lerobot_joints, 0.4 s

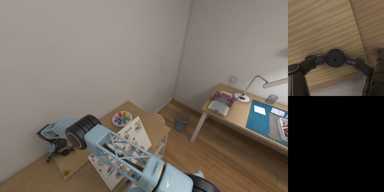R joints -51 76 10 49 -11 56 -40, 581 731 812, 0 0 -100, -17 99 0, 49, tips 0 -39 160, 30 116 164, 0 34 160, -30 114 166. Torso joints 593. Base. Camera 24 187 1756, 77 -15 -63, -19 -98 0
{"j1.pos": -50.6, "j2.pos": 75.9, "j3.pos": 9.7, "j4.pos": 49.0, "j5.pos": -11.4, "j6.pos": 55.8, "j7.pos": -40.1, "grip.pos": 32, "thumb_x.pos": 0.0, "thumb_y.pos": -38.7, "thumb_z.pos": 160.2, "index_x.pos": 30.3, "index_y.pos": 116.2, "index_z.pos": 164.2, "middle_x.pos": 0.0, "middle_y.pos": 33.9, "middle_z.pos": 160.4, "ring_x.pos": -30.3, "ring_y.pos": 114.5, "ring_z.pos": 165.6, "t1.pos": 593.0, "forward.pos": 0.0, "left.pos": 0.0, "turn_left.pos": 0.0}

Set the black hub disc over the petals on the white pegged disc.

{"j1.pos": -50.4, "j2.pos": 75.4, "j3.pos": 10.0, "j4.pos": 49.8, "j5.pos": -11.3, "j6.pos": 55.3, "j7.pos": -40.3, "grip.pos": 22, "thumb_x.pos": 0.0, "thumb_y.pos": -33.8, "thumb_z.pos": 158.4, "index_x.pos": 30.3, "index_y.pos": 108.5, "index_z.pos": 168.8, "middle_x.pos": 0.0, "middle_y.pos": 28.9, "middle_z.pos": 159.1, "ring_x.pos": -30.3, "ring_y.pos": 115.7, "ring_z.pos": 164.1, "t1.pos": 592.8, "forward.pos": 0.0, "left.pos": 0.0, "turn_left.pos": 0.0}
